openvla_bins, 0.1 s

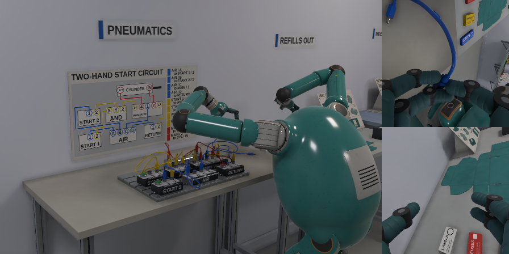R 525 -108 2244, 30 21 93, 80 48 -36, 70, tips 0 -44 144, 12 43 146, -12 43 145. L 213 -5 1974, 72 64 28, 64 -76 9, 0, tips 0 9 129, 12 -13 131, -12 4 128. Base. Camera 1489, 2 -97 -24

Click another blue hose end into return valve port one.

128 128 128 128 128 128 141 128 128 128 128 128 128 128 128 128 124 130 115 149 140 132 0 128 128 128 128 128 128 128 128 128 128 128 128
